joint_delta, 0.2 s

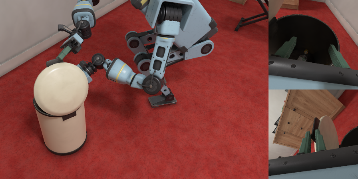R joints 125 -11 -96 70 -2 -29 -49, 657 304 594, 58 79 -18, 49 -52 -70, 13. L joints 56 26 -36 108 -31 -69 70, 643 258 379, 84 32 -44, 37 -93 4, 86. Torso joints 15. Camera 615 1215 1246, -24 -69 -68, -96 25 9

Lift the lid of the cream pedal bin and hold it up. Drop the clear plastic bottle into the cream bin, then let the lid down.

R461530525519454499521498 L451492483582423441522500
